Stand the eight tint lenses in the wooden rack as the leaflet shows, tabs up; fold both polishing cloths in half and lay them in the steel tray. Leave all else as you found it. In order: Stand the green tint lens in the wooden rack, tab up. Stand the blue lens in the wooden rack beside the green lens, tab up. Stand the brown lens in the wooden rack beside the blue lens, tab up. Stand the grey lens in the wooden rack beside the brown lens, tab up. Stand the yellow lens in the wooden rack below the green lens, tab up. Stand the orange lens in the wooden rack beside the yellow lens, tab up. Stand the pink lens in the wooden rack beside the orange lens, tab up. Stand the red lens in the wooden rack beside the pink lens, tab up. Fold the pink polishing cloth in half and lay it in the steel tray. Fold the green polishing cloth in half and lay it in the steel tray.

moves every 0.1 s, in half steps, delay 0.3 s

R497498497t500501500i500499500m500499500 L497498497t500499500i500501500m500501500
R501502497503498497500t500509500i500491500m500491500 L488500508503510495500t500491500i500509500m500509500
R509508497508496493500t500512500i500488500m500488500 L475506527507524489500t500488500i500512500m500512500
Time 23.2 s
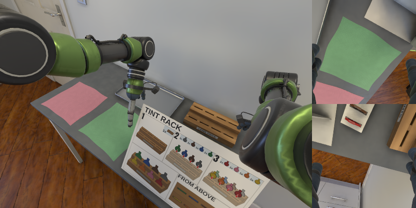C546 R592624323500600500521500598126t500425646i512574647m488574647e546543273 L488619356500600500479500402126t500575645i512426647m488426647e445531307

R518512496515494489500t500511500i500489500m500489500 L458512544511544484500t500489500i500511500m500511500
R522514495518492485500t500510499i500490499m500490499 L447516551515558482500t500489500i500511500m500511500
R523510494520492485500t500511500i500489500m500489500 L440518543515570482500t500489500i500511500m500511500
R520504491518492485500t500511500i500489500m500489500 L441516530515576487500t500489500i500511500m500511500
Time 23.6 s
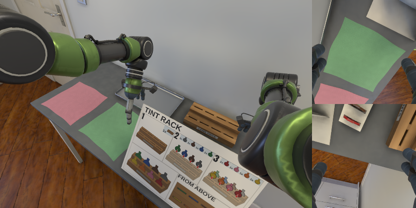C546 R594626323503600503519496598109t500436646i512562647m488562647e545545272 L486620360505600503469504405110t500564646i512437647m488437647e443532308

R518496490515494487500t500512500i500488500m500488500 L439516514512580492500t500489500i500511500m500511500
R515488487513496487500t500511500i500489500m500489500 L441512501511580496500t500489500i500511500m500511500
R511482484513496487500t500511500i500489500m500489500 L441510488509580501500i500506500m500506500
R509478482511498488500t500511500i500488500m500488500 L441510480509580503500t500498500i500502500m500502500
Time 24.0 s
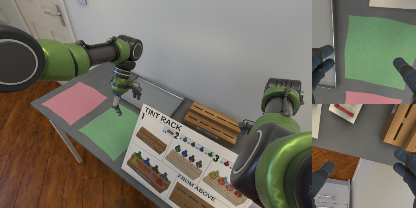C546 R598627323510599514514485598084t500448646i512550647m488550647e542549266 L477623366515599506435515425086t500552646i512449647m488449647e437537305

R506474479509498489500t500512500i500488500m500488500 L438508472510580505500t500493500i500506500m500506500
R504470480509498489500t500512500i500488500m500488500 L437506468510580505500t500483498i500514499m500514499
R501468478509498491500t500512500i500488500m500488500 L436504465511580507500t500495500i500504500m500504500
R501468478509500491500t500513500i500488500m500488500 L434502465511580509500t500504500i500497500m500497500
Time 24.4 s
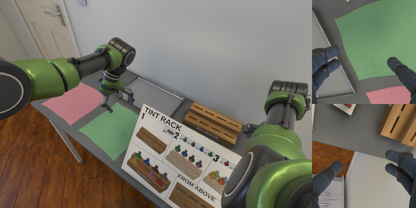C546 R600624320517596521511477597054t500463646i512535647m488535647e539553260 L466625364517598504407518467069t500543646i512457647m488457647e431546296

R501468477508500491500t500513500i500487500m500487500 L434502465513580508500i500493500m500493500
R501468477508500491500t500504499i500496499m500496499 L434500467513580508500
R501466478508498491500t500514495i500488497m500488497 L434498467515580508500
R499466479508498491500t500503499i500497499m500497499 L435498469516580510500
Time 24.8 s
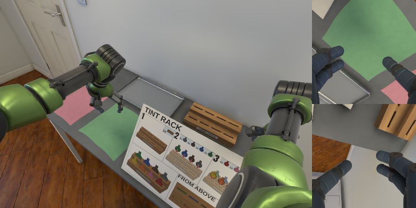C546 R601619317521595525509473596029t500476646i512523647m488523647e535556254 L458626359515599503401515506066t500541646i512459647m488459647e423555282

R499466479507498489500t500513496i500490497m500490497 L437496470516580510500
R499468479507500489500t500498502i500500501m500500501 L438496472516578511500
R499468479508500491500t500505499i500495499m500495499 L440494471517578513500
R499468479508500491500t500512495i500490497m500490497 L442494471517578513500
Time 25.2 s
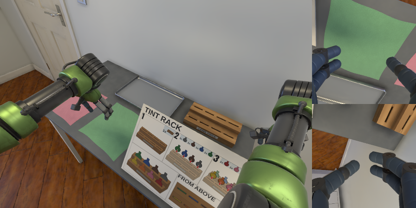C546 R601614314525592529507468595013t500485643i512516645m488516645e531558249 L447626354513599505413509549070t500544646i512457647m488457647e414561267

R501466478508500491500t500496501i500502501m500502501 L443494468518578515500
R501466477506500492500t500493503 L442492465518576517500
R499468479506500492500 L446492465518568517500
R498474482504500494500 L456494468515558514500
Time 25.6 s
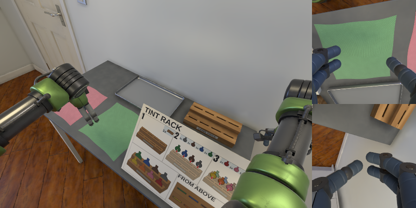C546 R601608311530589533505464593002t500491642i512510644m488510644e528560245 L437625349508599510447496585070t500544646i512457647m488457647e405563253

R498480488 L470496478512540511500
R500488494503500497500 L483496487
L492498494
hold
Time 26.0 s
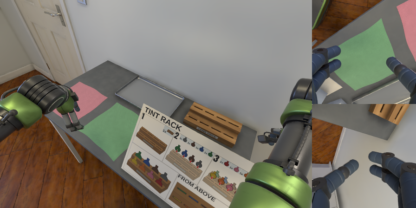C546 R602605308533588535504461592015t500483645i512516646m488516646e526561242 L431624345504599515474486595070t500544646i512457647m488457647e400563240

hold
hold
hold
hold
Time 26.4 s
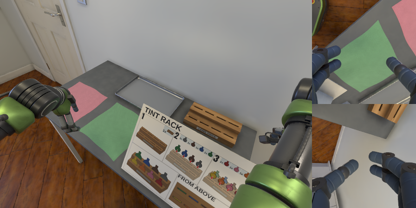C546 R602604308534587536504461592016t500483645i512516646m488516646e526561242 L430624345504599517477484596070t500544646i512457647m488457647e399563239

R497498497 L497498497
R496496495
L497500497
L499500496
hold
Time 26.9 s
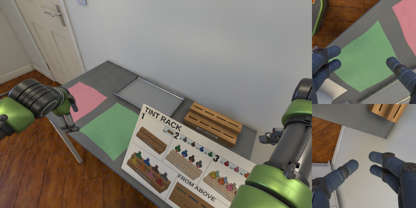C546 R602604308534587536504461592016t500483645i512516646m488516646e525561241 L430624345504599517477484596070t500544646i512457647m488457647e399563239

hold
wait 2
B504503498
B512509496
B520515493
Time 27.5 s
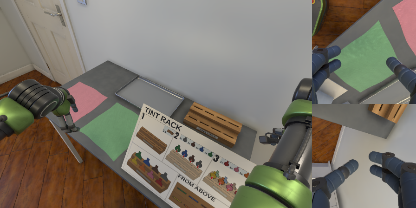C546 R601604308534587536504461592016t500483645i512516646m488516646e525561241 L430624344504599517477484596070t500544646i512457647m488457647e399563238

B527520491
B534525488
B540529486
B545532484
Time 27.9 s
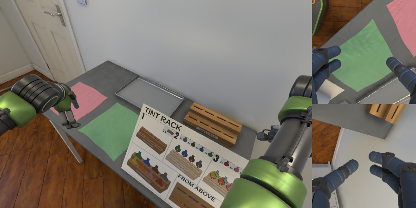C546 R599604313534587536506460592016t500483646i512516646m488516646e522561249 L428623353504598517479484596070t500544646i512457647m488457647e395563248

B549535483
B553538481
B555539481
B556540480
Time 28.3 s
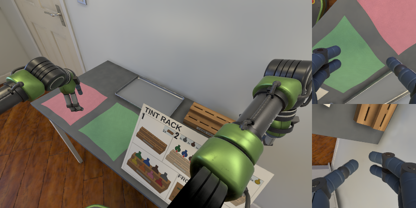C546 R594604328536587534510461591016t500483646i512516646m488516646e514561267 L425624376505599517484484597070t500544646i512457647m488457647e387563273

B555540481
B554539481
B552537482
B548535483
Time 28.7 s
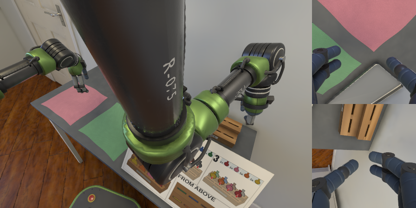C546 R589604348538587531515461591016t500483646i512516646m488516646e505561291 L423624405506599516490485598070t500544646i512457647m488457647e379563304

B543532484
B538528486
B532523489
B525518491
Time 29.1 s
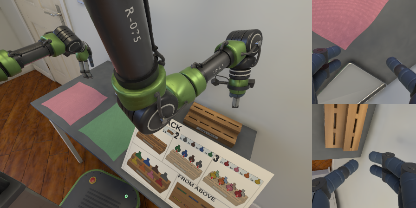C546 R585604365540587529520461590016t500483646i512516646m488516646e498561312 L422624431507599516495485599070t500544646i512457647m488457647e373563332

B518513493
R501500495 B511508496
hold
hold
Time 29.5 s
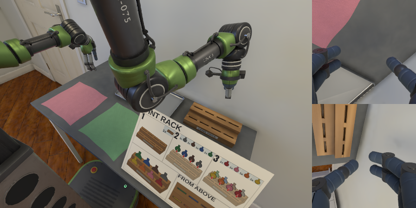C546 R583604374541587528523461589016t500483646i512516646m488516646e495561324 L423624446507599515498485599070t500544646i512457647m488457647e371563347

hold
hold
hold
hold
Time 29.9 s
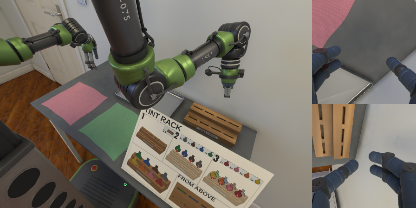C546 R583604374541587528523460589016t500483646i512516646m488516646e495561325 L423624445507598516498484599070t500544646i512457647m488457647e370563348

hold
hold
hold
hold
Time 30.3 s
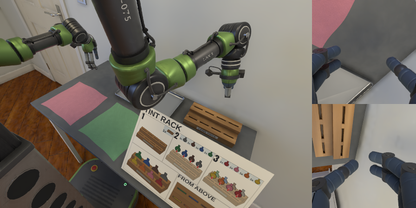C546 R583604375541587528523461589016t500483646i512516646m488516646e495561325 L423624446507599516498485599070t500544646i512457647m488457647e371563349

hold
hold
hold
R482512497499498503500
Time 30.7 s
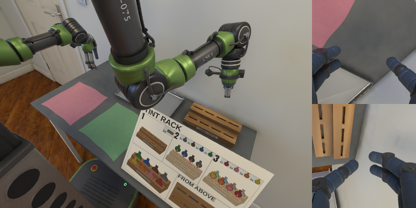C546 R583604374541587528523461589016t500483646i512516646m488516646e495561325 L423624445507599516498484599070t500544646i512457647m488457647e371563348

R464528493497496506500
R435552487494492513500
R411570483492488518500
R390584479491486524500
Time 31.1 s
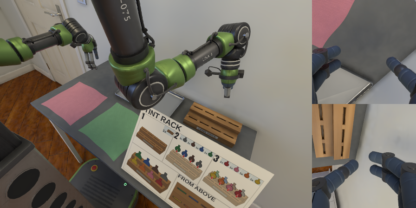C546 R581606374539588528523461589016t500483646i512516646m488516646e494562324 L423624446507599516498484599070t500544646i512457647m488457647e371563348

R379590476490484527500
R375590473490482527500
R373588470490482527500
R377582468491482524500
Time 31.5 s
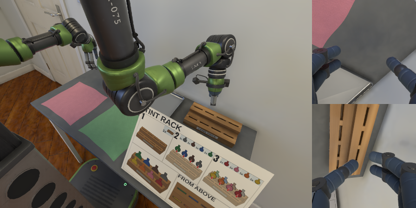C546 R565618371527593526520468593016t500483646i512516646m488516646e486563320 L423624446507599516498484599070t500544646i512457647m488457647e371563348

R383574467491484524500
R404558471492486518500
R429542477495490515500
R460524487
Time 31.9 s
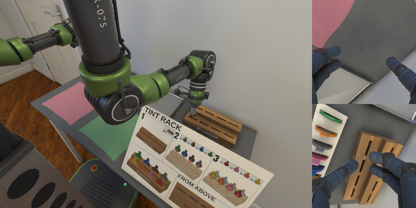C546 R546632367511597522515476596016t500483646i512516646m488516646e478563313 L423624446507599516498484599070t500544646i512457647m488457647e371563348

R480512493
hold
hold
hold
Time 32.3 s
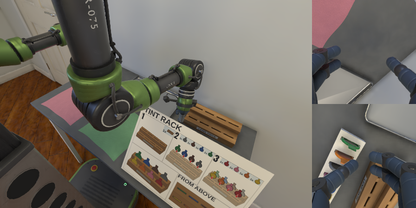C546 R536638364504598520512479597016t500483646i512516646m488516646e475563310 L423624446507599516498484599070t500544646i512457647m488457647e371563349

hold
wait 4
R497514490500498500500
R493530483500496500500
R492542482
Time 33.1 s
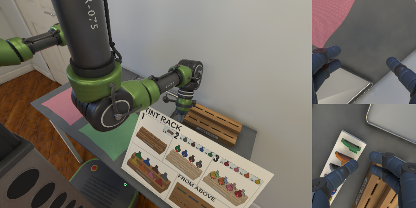C546 R536638364504598520512479597016t500483646i512516646m488516646e475563310 L423624446507599516498484599070t500544646i512457647m488457647e371563348

R491546484500496500500
R494542490
R496538493
R498524497
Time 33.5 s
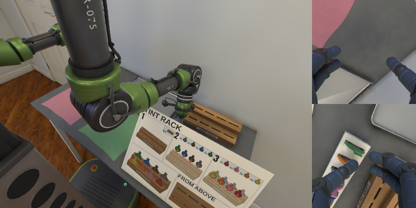C546 R535643362504598520510479597016t500483646i512516646m488516646e475563310 L423624446507599516498484599070t500544646i512457647m488457647e371563348

hold
R499504498
Rt500504500i500497501m500497501
Rt500505500i500496500m500496500
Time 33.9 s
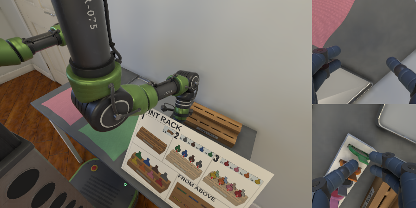C546 R535648361503598520509479597016t500483646i512516646m488516646e475563310 L423624446507599516498484599070t500544646i512457647m488457647e371563349

Rt500505500
Rt500505500i500495500m500495500
Rt500505500i500495500m500495500
Rt500505500
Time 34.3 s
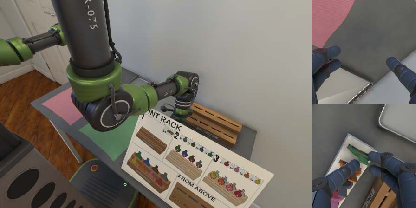C546 R535649361504598521509479597009t500487646i512513646m488513646e475563310 L423624446507599516498484599070t500544646i512457647m488457647e371563348

Rt500505500i500495500m500495500
Rt500504500i500495500m500495500
Rt500504498i500497499m500497499
Rt500507496i500494497m500495497
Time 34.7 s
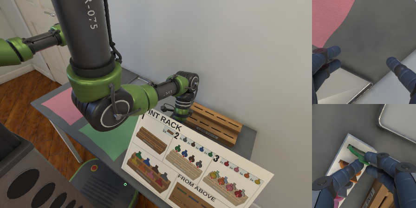C546 R535649361504598520509479597000t500492646i512508647m488508647e475563310 L423624446507599516498484599070t500544646i512457647m488457647e371563349

Rt500510495i500492496m500494497
Rt500508496m500495497
Rt500508496i500492496m500495498
hold
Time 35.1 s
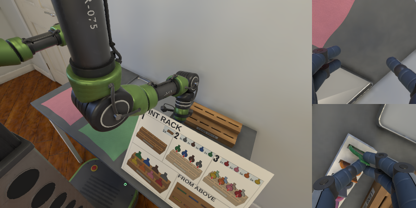C546 R535649361504598520509479597000t500495644i512507646m488504645e475563310 L423624446507599516498484599070t500544646i512457647m488457647e371563349

Rt500507497
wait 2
R499476498
R501456502500494500500
R513442511500476500500
R524442521500454500500
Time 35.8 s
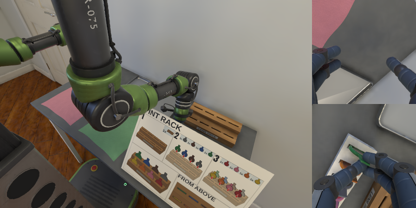C546 R535648361504598520509479597000t500496644i512507646m488504645e475563310 L423624446507599516498484599070t500544646i512457647m488457647e371563348

R534446531501438502500
R539450535500430500500
R543454537500428500500
R544460539500428500500
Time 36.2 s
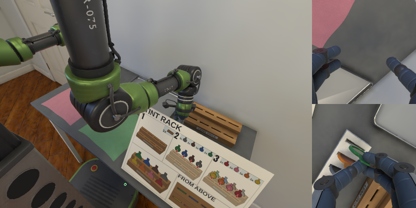C546 R537640363500598521495479598000t500496644i512506646m488504645e476563311 L423624446507599516498484599070t500544646i512457647m488457647e371563349

R548466542500426500500
R549474543499426498500
R549480543499426498500
R547486544499426498500
